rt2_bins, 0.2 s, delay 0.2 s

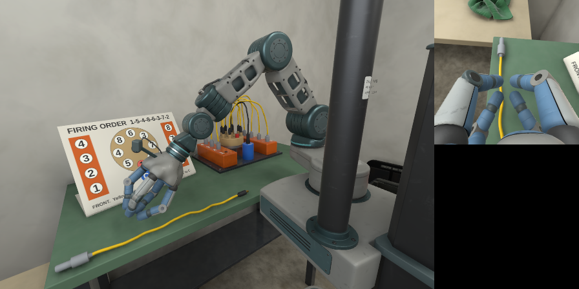R 186 526 79, -10 69 -71, 84 -32 -43, 22, tips 0 -21 158, 21 0 158, 0 20 157, -21 0 157. Base. Camera -284 476 355, 90 -33 -27, -36 -93 -5

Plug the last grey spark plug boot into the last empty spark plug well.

0 122 139 124 128 131 127 220 128 128 128 128 128 128 128 128 128 128 128 128 128 128 128
